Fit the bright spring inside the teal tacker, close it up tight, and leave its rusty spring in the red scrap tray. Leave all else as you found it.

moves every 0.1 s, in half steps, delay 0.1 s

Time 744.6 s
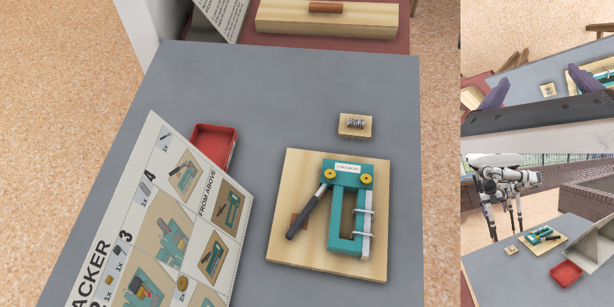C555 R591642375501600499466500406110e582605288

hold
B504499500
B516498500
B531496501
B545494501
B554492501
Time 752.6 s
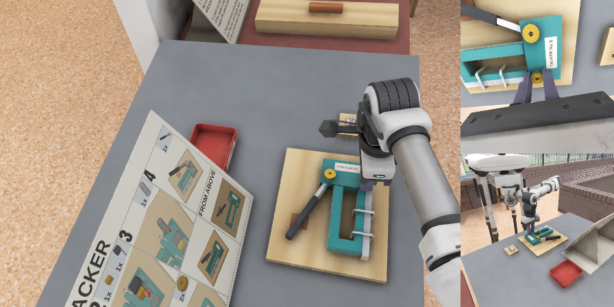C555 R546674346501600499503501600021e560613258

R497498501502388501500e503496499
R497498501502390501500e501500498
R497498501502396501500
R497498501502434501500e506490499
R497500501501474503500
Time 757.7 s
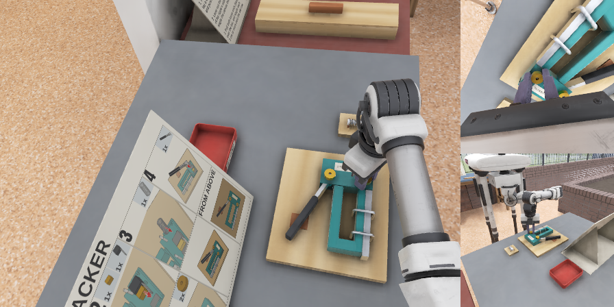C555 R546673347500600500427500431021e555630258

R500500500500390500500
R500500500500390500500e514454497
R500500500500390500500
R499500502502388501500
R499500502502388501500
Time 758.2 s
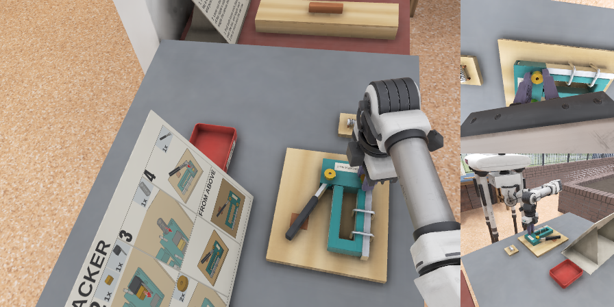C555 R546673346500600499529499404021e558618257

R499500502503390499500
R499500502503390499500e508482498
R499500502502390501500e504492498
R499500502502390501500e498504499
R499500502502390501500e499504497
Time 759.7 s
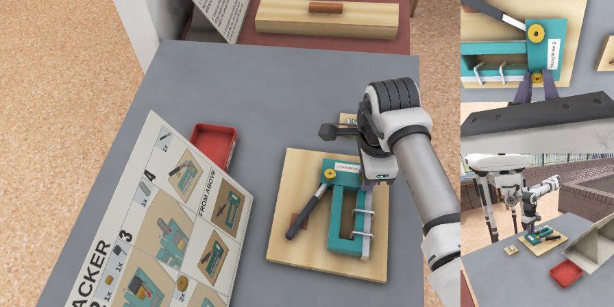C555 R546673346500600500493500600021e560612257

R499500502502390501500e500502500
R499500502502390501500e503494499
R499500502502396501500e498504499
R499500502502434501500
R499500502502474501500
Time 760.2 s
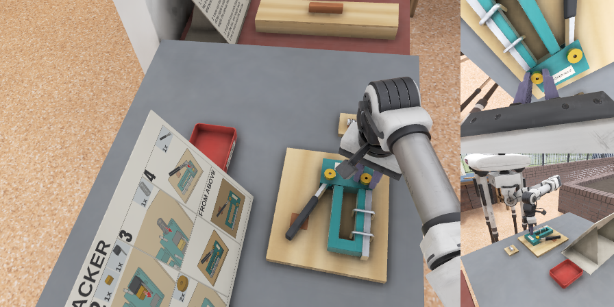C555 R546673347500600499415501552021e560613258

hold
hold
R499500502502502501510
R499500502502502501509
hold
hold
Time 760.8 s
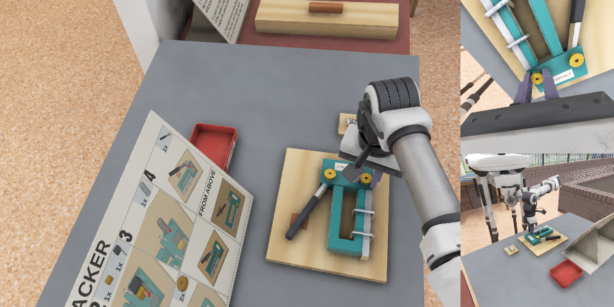C555 R546673347500600500412500548028e560613258

R500500500500508500500
R501500498500544500500
R500500500500586500500e488538497
R500500500500608500500
R500502500499610502500
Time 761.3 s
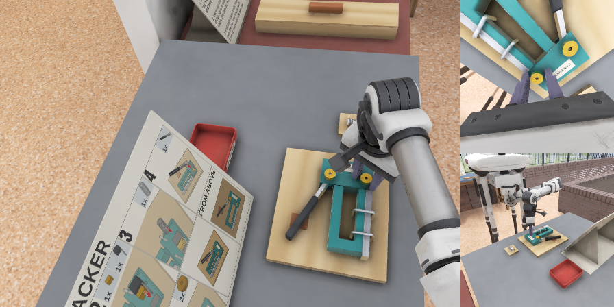C555 R546673347500600500439500579030e559617257

R500500500499610502500e485542504
R500500500497610501500
R500500500498610499500
R500500500500610500500e497512501
R500500500500610500500e500502500
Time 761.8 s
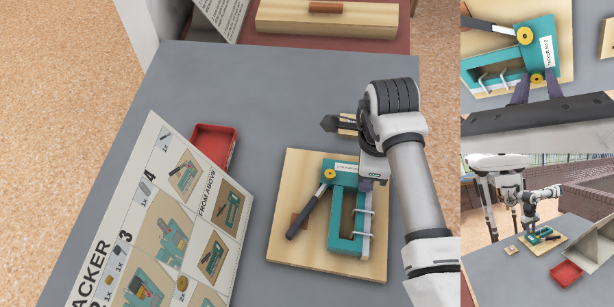C555 R546673347500600500534500594030e555627258

R501500498499610502500
R500502500500612500500e500504500
R500502500498612499500e501496498
R500500500498610499500
R500500500500610500500e501498498
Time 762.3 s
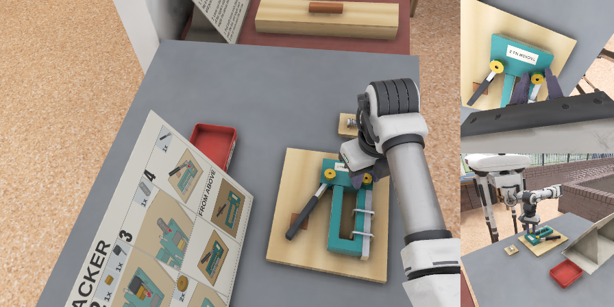C555 R546673347500600500598500521030e555628258

R500500500500610500500e502494497
R501498498499610502500e500500500
R500500500499610502500e502494501
R499502502500610500500
R500500500498612499500e496510502
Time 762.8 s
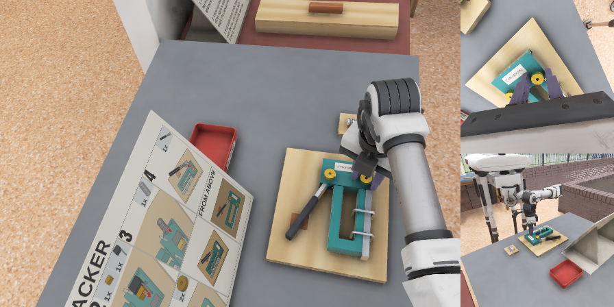C555 R546673347500600500571500429030e555628258

R500500500498612499500e500494500
R500500500500610500500
R500500500500610500500e502496497
R500500500500610500500e503492499
R500498500499610502500
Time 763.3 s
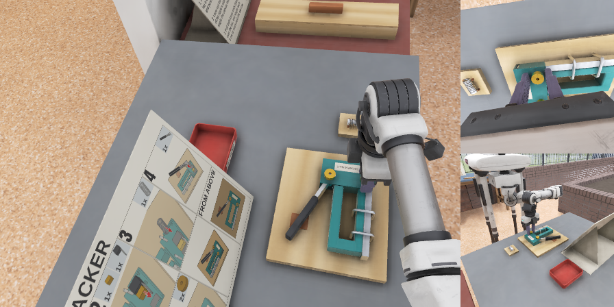C555 R546673347500600500478500403030e555629258

R500500500499610502500e499502502
R500502500500604500500e502494501
R500500500500566500500
R500500500500526500500
R500500500
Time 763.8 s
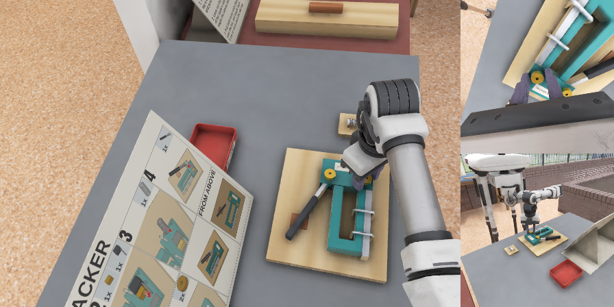C555 R546673347500600500414500448030e555628258

R500500500500500500471
hold
hold
hold
hold
hold
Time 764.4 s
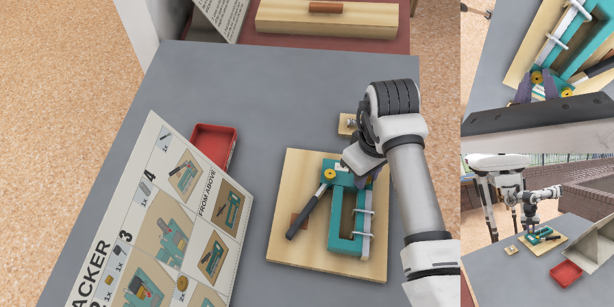C555 R546673347500600500414500448021e555628258

R500500500500492500500
R500500500500454500500
R500500500500414500500
R500500500500394500500
R500500500500390500500e514456497
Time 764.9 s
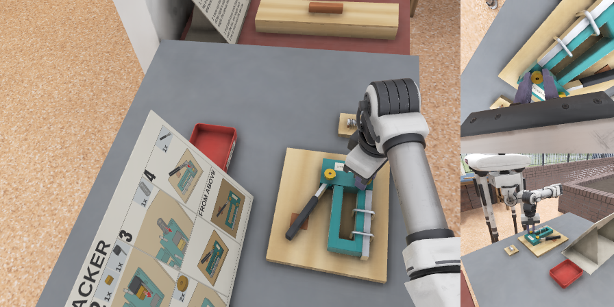C555 R546673347500600500435500424021e556625257

R500500500500390500500
R500500500501390498500
R500500500503390499500
R502500501502390501500e510476499
R501500503502390501500e504488501
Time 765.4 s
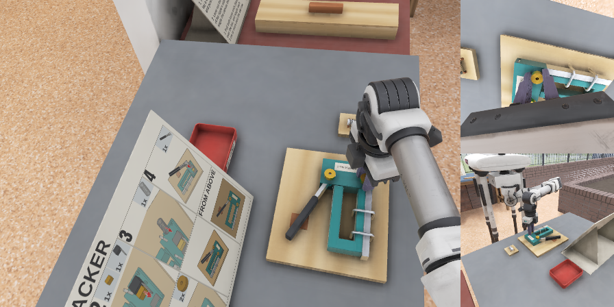C555 R546673346500600500529500404021e560615257

R501498503502390501500e503492499
R501500503502390501500e498502499
R501500503502388501500
R501498503502388501500e499504497
R499498502502390501500e501502498
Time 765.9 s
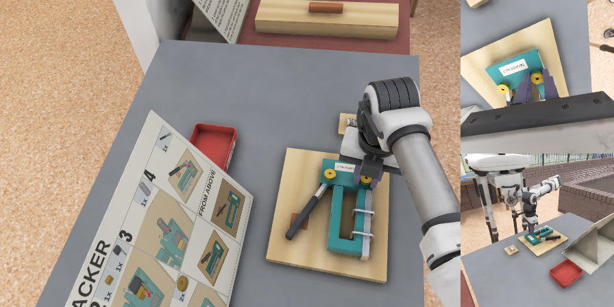C555 R546673346500600499596499473021e560612258

R499498502503390502500e498514496
R499500502503390502500
R498498503502390501500e500500500
R499498502502390501500e500500500
R499498502502388501500e498506499
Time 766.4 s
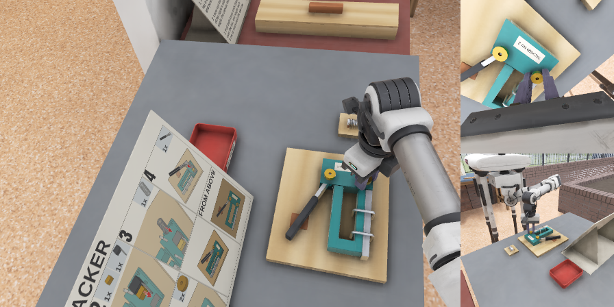C555 R546673346500600500574500567021e561612258

R499500502502388501500e498504499
R499498502502390501500e502496501
R499498502502390501500e500502500
R497500501502390501500e501500498
R497500501502390501500e498506499
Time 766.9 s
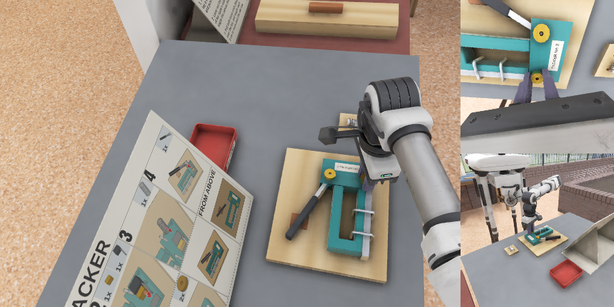C555 R546673347500600499483501599021e560613258

R497500501502388501500e504490501
R497498501502396501500
R497498501502434501500
R497500501502474501500
hold
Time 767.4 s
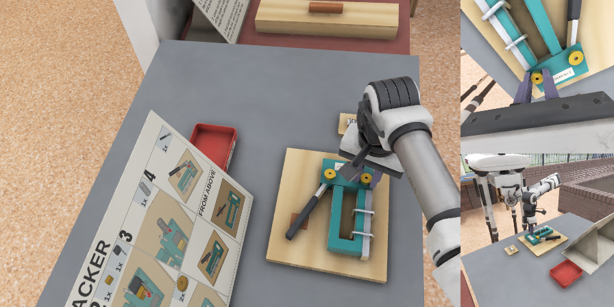C555 R546673347501600500412501548021e562609258

hold
R500500500500500500500
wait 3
R500500500500502500510
R500500500500500500509
R500500500500500500500
hold
R500500500500504500500
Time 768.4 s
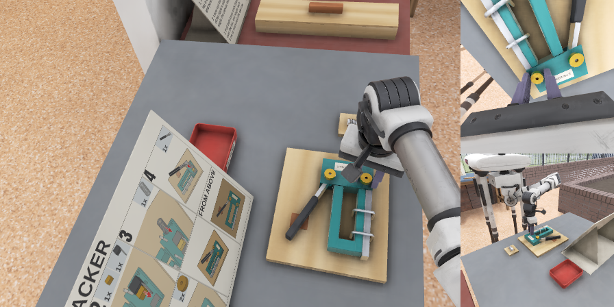C555 R546673347501600500412501547031e562609258

R500500500500538500500
R500500500499580502500
R500500500499604502500
R500500500500610500500e483548496
R500500500500610500500
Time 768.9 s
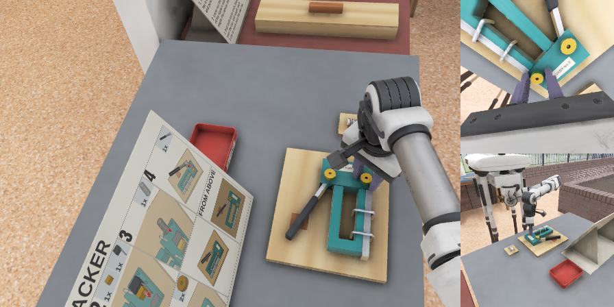C555 R546673347500600500444500583030e560613258

R498500499500610500500
R500500500500610500500
R500500500500610500500e486544503
R500500500499610502500
R500500500499610502500e492522504
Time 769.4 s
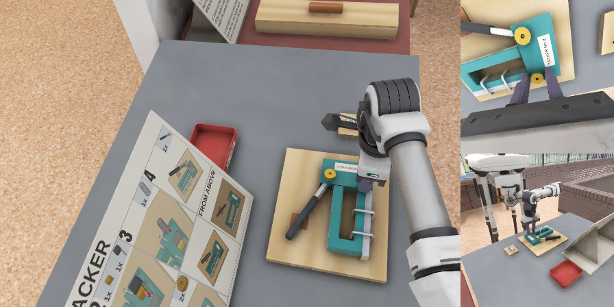C555 R546673347500600500539500592030e556625257

R500502500497612501500e498500503
R500500500498612499500
R500500500500610500500e503494499
R500500500500610500500e503492499
R500500500499610502500
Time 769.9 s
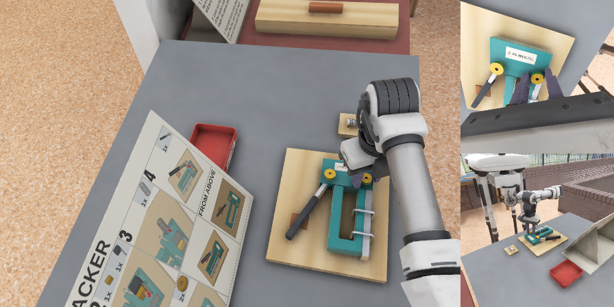C555 R546673347500600500599500515030e555628258

R500500500500610500500e502496501
R500500500498610499500
R500498500498610499500e495510504
R500500500500612500500e501500498
R500502500500612500500
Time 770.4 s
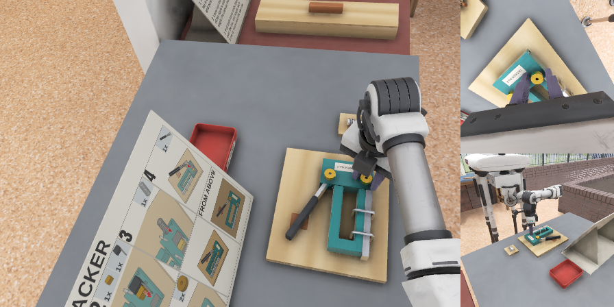C555 R546673347500600500566500425030e555629258

R500500500499610502500e500498500
R499500502500610500500e503488499
R500500500500610500500
R501500498499610502500e501500498
R500500500499610502500e502492501
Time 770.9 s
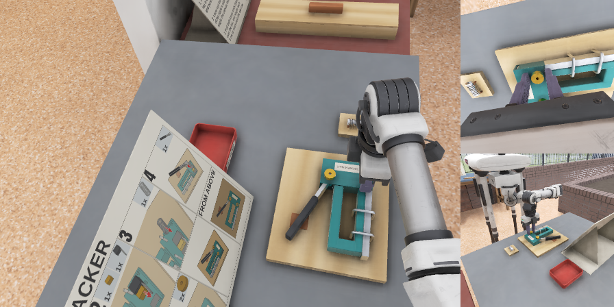C555 R546673347500600500472500404030e555628258

R500500500497608501500
R500500500498574499500
R500500500500532500500
hold
R500500500500500500471
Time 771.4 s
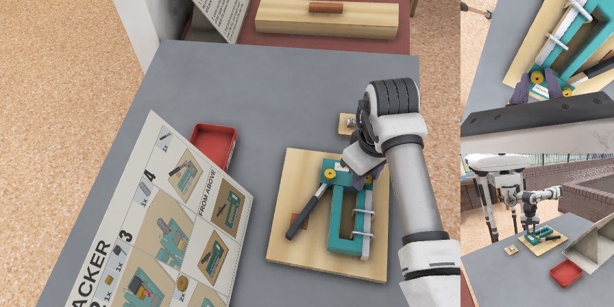C555 R546673347500600500415500448030e555630258

hold
hold
hold
hold
hold
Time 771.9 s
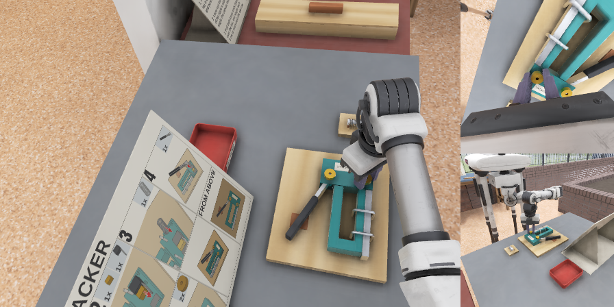C555 R546673347500600500415500448021e555630258

R500500500500498500500
R500500500500464500500
R500500500500422500500
R500500500500396500500
R500500500500390500500
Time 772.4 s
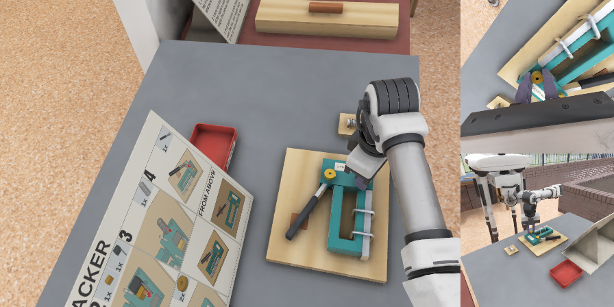C555 R546673347500600500447500415021e556626258

R500500500502390501500
R502500501502390501500
R502500501502390501500e517452500
R502500501503390499500
R502500501503388499500e513470499
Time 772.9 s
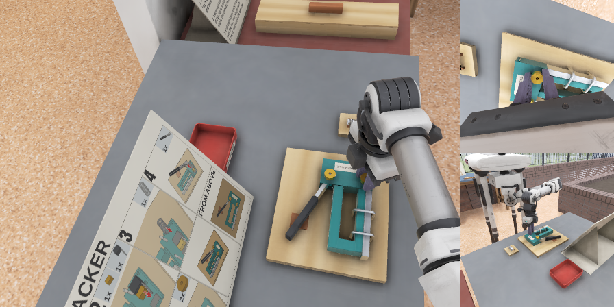C555 R546673346500600499534500406021e559617257

R502500501503388499500e503496499
R502500501503390499500
R501500503502390501500e499502502
R501500503502390501500e500502500
R501500503503390499500e497512498
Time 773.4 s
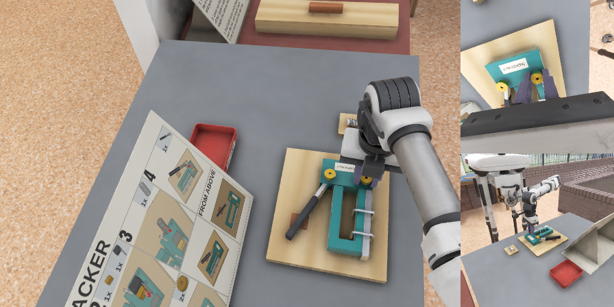C555 R546673346500600499598500479021e560612258

R501500503502390501500e501498498
R499500502502390501500e498504499
R499500502502390501500e501500498
R499500502502388501500e503496499
R499500502502388501500e501500498
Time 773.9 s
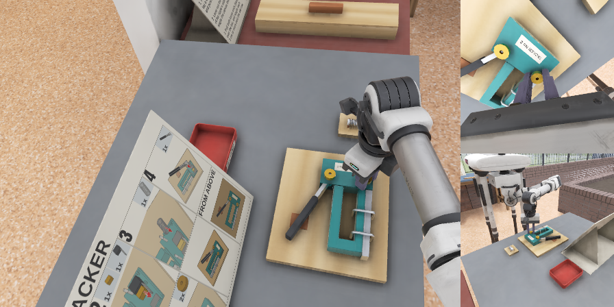C555 R546673346501600499570500571021e560613258

R499500502502390501500e498504499
R499500502502390501500e498506499
R499500502502390501500e504492501
R499500502502390501500e501502498
R499500502502388501500e501498498
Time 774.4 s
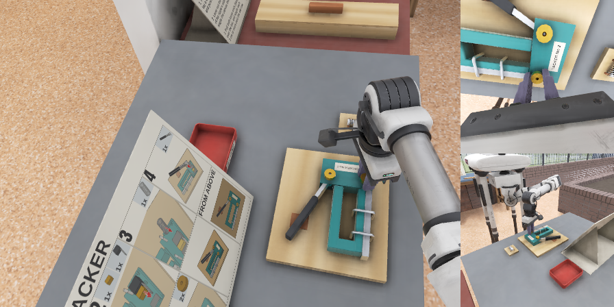C555 R546673347501600500468501595021e561612258

R499500502502388501500e497510498
R499500502502392501500e501498498
R500500500502426501500
R500500500502468501500
hold
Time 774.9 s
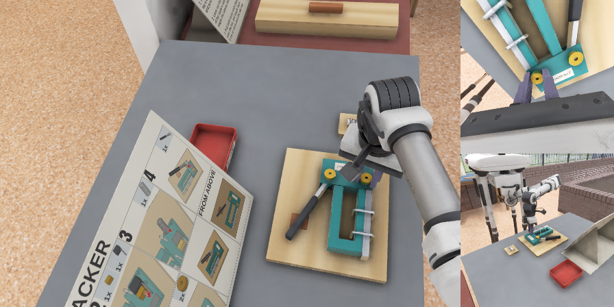C555 R546673347500600500413500549021e561611258

hold
R500500500500500500510
R500500500500500500509
hold
hold
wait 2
